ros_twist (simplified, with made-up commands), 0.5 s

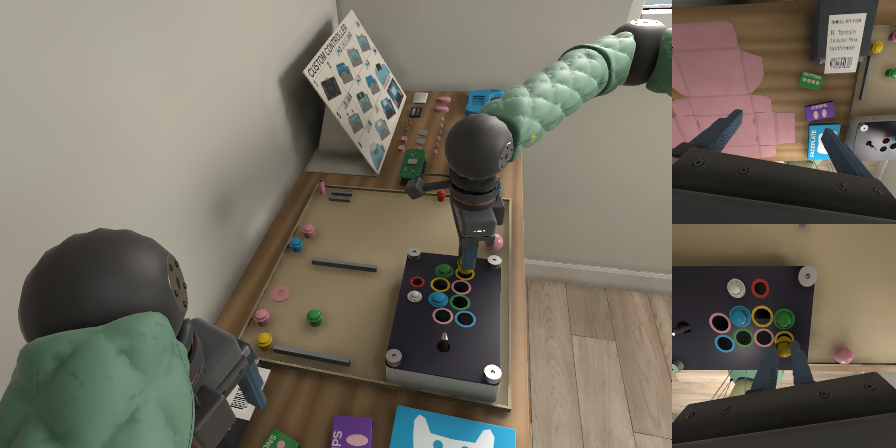R 666 -75 896, 0 0 -100, 50 -87 0, 18. L 742 394 1043, 0 0 -100, 0 -100 0, 110. Base. Camera 514 460 1447, 46 -61 -65, -84 -52 -11

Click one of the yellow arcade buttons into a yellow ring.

right_twist: {linear: {x: 0.001, y: 0.000, z: -0.020}, angular: {x: 0.00, y: 0.00, z: 0.00}}
right_gripper: {position: 0.000}
left_twist: {linear: {x: 0.000, y: 0.000, z: 0.000}, angular: {x: 0.00, y: 0.00, z: 0.00}}
left_gripper: {position: 0.110}
cmd_vel: {linear: {x: 0.000, y: 0.000}, angular: {z: 0.000}}
